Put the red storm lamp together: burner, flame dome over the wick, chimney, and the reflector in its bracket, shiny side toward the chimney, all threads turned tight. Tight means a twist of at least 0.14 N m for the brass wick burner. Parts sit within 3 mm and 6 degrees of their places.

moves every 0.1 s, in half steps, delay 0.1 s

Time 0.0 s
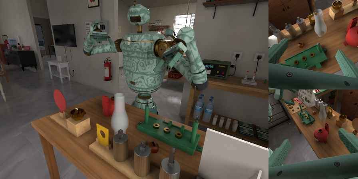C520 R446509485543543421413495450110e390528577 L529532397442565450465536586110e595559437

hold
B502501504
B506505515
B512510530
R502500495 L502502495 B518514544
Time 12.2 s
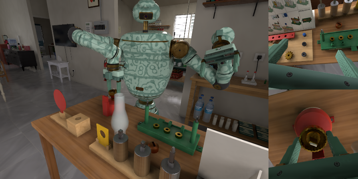C520 R470573424500600500569500427058e411498462 L582532382465565432436536568110e629559443

R500500502502610500500
R498500502502610500500
R498500502502612500500
R498500502502612500500
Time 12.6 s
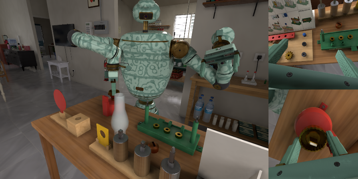C520 R470573424500600500494500400058e410502463 L582532382465565432436536568110e629558443

R500500502502614500500
R500500502502612500500
R500500502502612500500
R498500502502610500500
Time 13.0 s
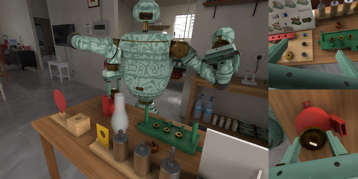C520 R470573424500600499422499438058e409507463 L582532382465565432436536568110e629558443

R498500500502612498500
R498500500502612498500
R498500500502614498500
R498500500502612498500
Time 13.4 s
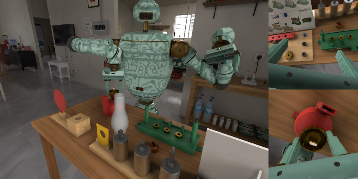C520 R470573424499600499401499516058e409512462 L582532382465565432436536568110e629558443

R498500500502612498500
R498500500500612498500
R498500500500612498500
R498500500500612498500
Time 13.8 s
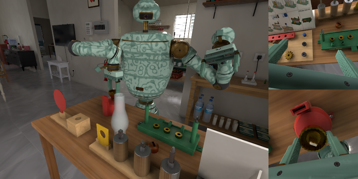C520 R470573424499600500445499583058e408518463 L582532382465565432436536568110e629558443

R498500500500612498500
R498500500500612498500
R498500500500606500500
R496498500500588500500
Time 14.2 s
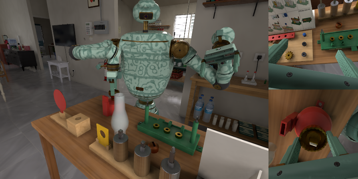C520 R470574424500600500524500597058e409524463 L582532382465565432436536568110e629558443

R496498500500564500500
R496498500500532500500
R496498500500510500500
hold
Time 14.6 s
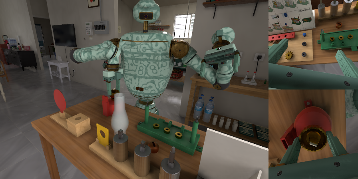C520 R470574424500600500559500581058e409527463 L582532382465565432436536568110e629558443

R496498500500500500500
R498498500
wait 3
R500498500500500500500
hold
hold
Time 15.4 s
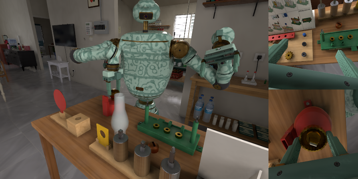C520 R470574424500600500560500580058e409527463 L582532382465565432436536568110e629559443

hold
R500498500500496500513
R500498500500486500500
R500500500500472500500
R500500500500438500500
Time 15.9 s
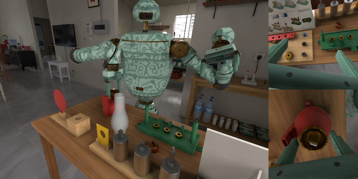C520 R470573424500600500554500584071e409526463 L582532382465565432436536568110e629558443

R500500500500406500500
R500498502498392500500
R500498502498388500500
R500498502500388500500
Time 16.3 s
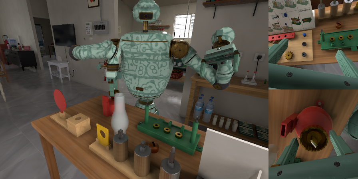C520 R470574424500600500489500599071e408520463 L582532382465565432436536568110e629559443

R500498500500388500500
R500498500498390500500
R500498502498390500500
R500498502500388500500
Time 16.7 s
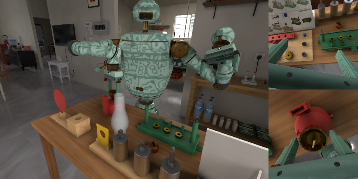C520 R470573424500600500419500559071e408513463 L582532382465565432436536568110e629559443

R500500500500388500500
R500498500498388500500
R500498502498388500500
R500498502500390500500
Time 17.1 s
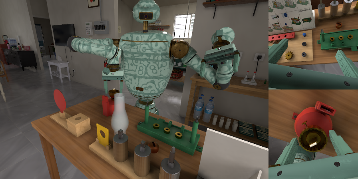C520 R470573424500600500402500480071e409507462 L582532382465565432436536568110e629559443

R500500500500388500500
R498498500500388500500
R498498502500390500500
R500498502500388498500
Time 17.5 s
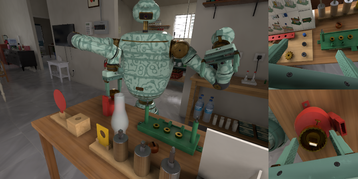C520 R470573424499600500449500414071e410502462 L582532382465565432436536568110e629559443

R500500500500390498500
R500500500498388500500
R500498502498388500500
R500498502500388500500
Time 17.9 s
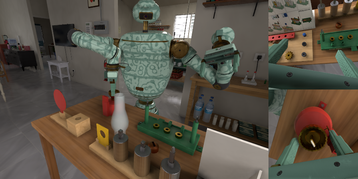C520 R470573424500600500529500404071e411498462 L582532382465565432436536568110e629559443

R500498500500388500500
R500500500498390500500
R500500500500394500500
R500498502500412500500
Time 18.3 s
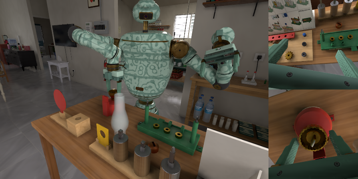C520 R470573424500600500590500456071e412495462 L582532382465565432436536568110e629559443

R500498502500438500500
R500500502500468500500
R500500500500488500500
hold
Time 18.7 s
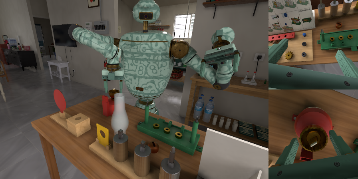C520 R469573424500600500600500494071e413494462 L582532382465565432436536568110e629558443

hold
R500498502500514500481
R500498502500530500500
R500500500500562500500
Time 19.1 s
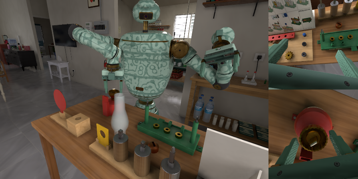C520 R470573424500600500599500488059e413494462 L582532382465565432436536568110e629558443

R498500500500594500500
R498500500500610500500
R498500500502612500490
R498500500502612500500
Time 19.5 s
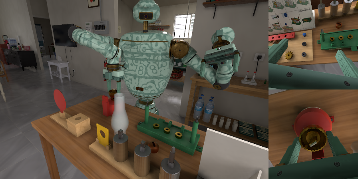C520 R470573424500600500569500428059e411497462 L582532382465565432436536568110e629558443

R498500500502612500500
R498500500502612502500
R498500500502610502500
R500500500502612500500
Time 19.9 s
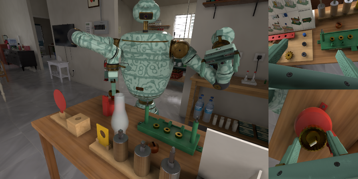C520 R470573424500600500493500400058e410501462 L582532382465565432436536568110e629558443

R500500500502612500500
R500500500502612500500
R500500500502612498500e494532501
R500500500502612498500
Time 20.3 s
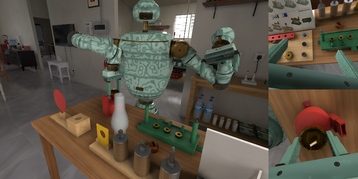C520 R470573424499600500422499438058e409505462 L582532382465565432436536568110e629558443

R500500500502612498500
R500500500502612498500
R500500500500612498500
R500500500500610498500
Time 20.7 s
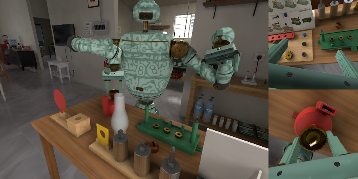C520 R470574424499600500401499516058e409511462 L582532382465565432436536568110e629558443

R500500500500612498500
R500500500500612498500
R500500500500612498500
R500500500500612498500
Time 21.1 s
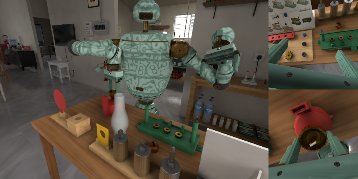C520 R470574424499600500445500583058e408517463 L582532382465565432436536568110e629558443

R500500500500612498500
R500500498500612500500
R500500498500608500500
R500500498500586500500
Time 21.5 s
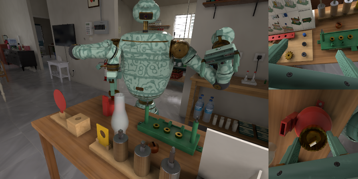C520 R470574424500600500524500597058e409523463 L582532382465565432436536568110e629558443

R500500498500562500500
R500500498500532498500
hold
hold
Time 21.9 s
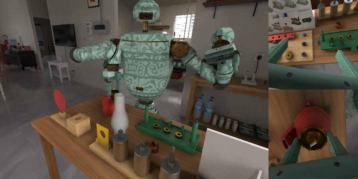C520 R470574424500600500559500581058e409526463 L582532382465565432436536568110e629558443

R500500500500500500500
hold
hold
hold
R500500500500500500500
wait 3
R500500500500498500512
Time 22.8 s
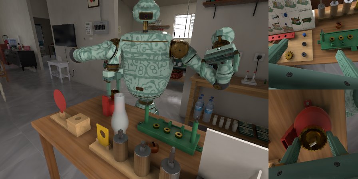C520 R470574424500600500560500580058e409526463 L582532382465565432436536568110e629559443

R500500500500486500500
R500500500500470500500
R500500500500438500500
R500498502500406500500
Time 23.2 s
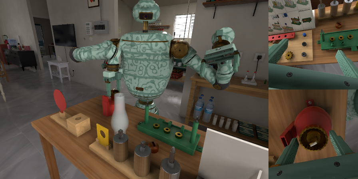C520 R470574424500600500539500592070e409524463 L582532382465565432436536568110e629559443

R498498502500390500500
R500498502498388500500
R500498500498388500500
R500498500500388500500
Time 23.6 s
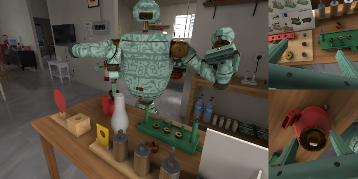C520 R470574424500600500459500591070e408517463 L582532382465565432436536568110e629558443

R500500502500388500500
R500500502498388500500
R500498500498390500500
R500498500500388500500
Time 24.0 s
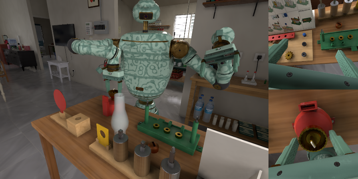C520 R470574424500600500405500531070e409511462 L582532382465565432436536568110e629559443

R500498502500388500500
R500498502500390500500
R500498500498388500500
R500500500498388498500
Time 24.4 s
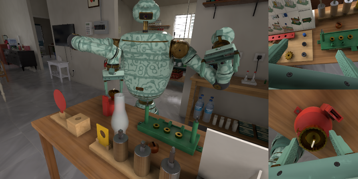C520 R470574424500600500413500451070e409505462 L582532382465565432436536568110e629559443

R500500502500388500500
R498498502500388500500
R500498500500390500500
R500498500500388500500
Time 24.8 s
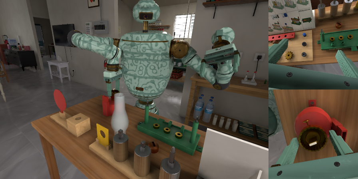C520 R470574424500600500477500403070e410501462 L582532382465565432436536568110e629558443

R500498500498388500500
R500498502498388498500
R500500502500388500500
R498500502500388500500
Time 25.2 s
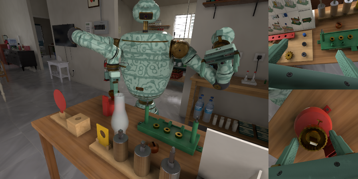C520 R469574424500600500557500418070e411497462 L582532382465565432436536568110e629558443

R500498500500388500500
R500498500500392500500
R500498500500414500500
R500500502500438500500
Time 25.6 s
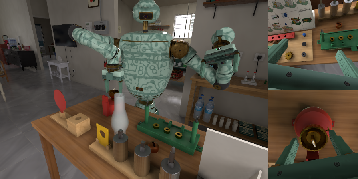C520 R469573424500600500598500479070e413494462 L582532382465565432436536568110e629558443

R500500502500466500500
hold
hold
hold
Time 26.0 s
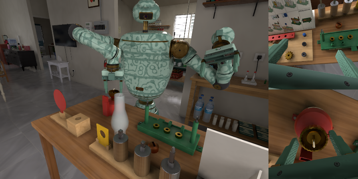C520 R469574424500600500600500494070e413493462 L582532382465565432436536568110e629558443

R500498500500526500481
R500500500500556500500
R498500500500584500500
R498500500500602500500
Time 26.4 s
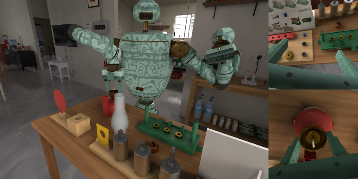C520 R470574424500600500591500458058e412495462 L582532382465565432436536568110e629558443

R498500500500610500500
R498500500500612500490
R498500500502612500500
R498500500502612500500
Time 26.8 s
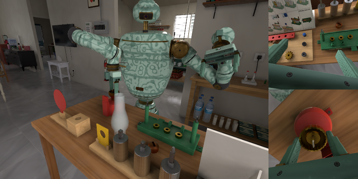C520 R470574424500600500532500405058e411498462 L582532382465565432436536568110e629558443

R498500500502612502500
R500500500502612502500
R500500500502612500500
R500500500502612500500
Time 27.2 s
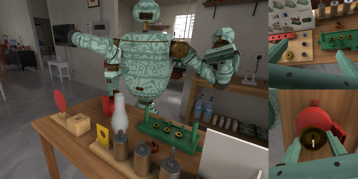C520 R470574424500600500451499413058e410502462 L582532382465565432436536568110e629558443

R500500500502610498500
R500500500502612498500
R500500500502612498500
R500500500502612498500
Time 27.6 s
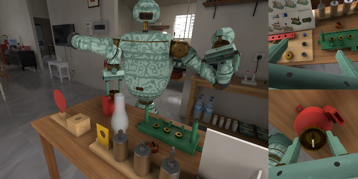C520 R470574424499600500403499477058e409506462 L582532382465565432436536568110e629558443

R500500500500612498500e494534503
R500500500500612498500
R500500500500612498500
R500500498500612498500
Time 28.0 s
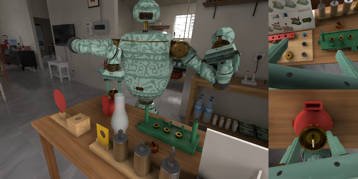C520 R470574424499600500417499556058e409513462 L582532382465565432436536568110e629558443

R500500498500612498500
R498500498500612498500
R498500500500612500500
R498502500500610500500
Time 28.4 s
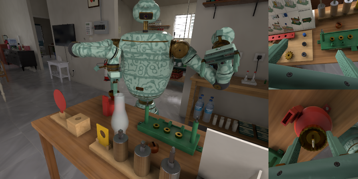C520 R470574424500600500486500599058e408519463 L582532382465565432436536568110e629558443

R498502500500604500500
R498500500500588500500
R498500500500554500500
hold
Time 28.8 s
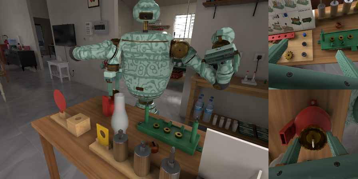C520 R470574424500600500545500589058e409524463 L582532382465565432436536568110e629559443

hold
hold
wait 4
R500500500500500500516
hold
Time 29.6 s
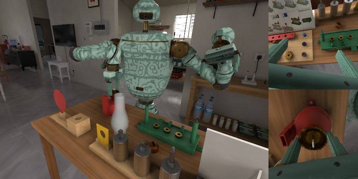C520 R470574424500600500547500588074e409524463 L582532382465565432436536568110e629559443

hold
R500498502
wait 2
R500472502
R496446500500496498500
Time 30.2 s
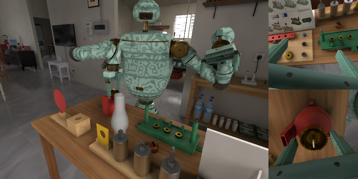C520 R470573424500600500547500588074e409523463 L582532382465565432436536568110e629559443

R486442497498482496500
R469454495493466495495
R451468488489446491500
R436478484485428487493
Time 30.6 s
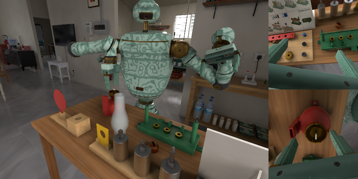C520 R466562423504600497530502595069e403516468 L582532382465565432436536568110e629559443

R428484482479418488500
R424484483475412490496
R422482483471412493500
R422482483467412495496
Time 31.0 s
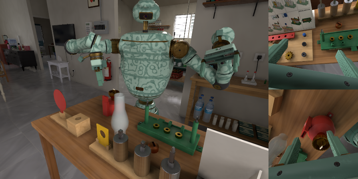C520 R450559419517598488470516594061e393515482 L582532382465565432436536568110e629559443

R422484483464414497500
R422484483462416499497
R422482483460416502500
R422480485456416504496
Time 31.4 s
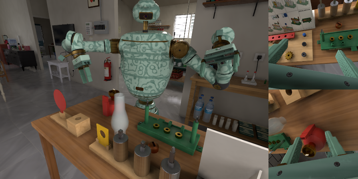C520 R433555415531593478423538551054e387515494 L582532382465565432436536568110e629559443

R422482485452418504500
R422482485450420507496
R422480485447424511500
R422480485445426511496
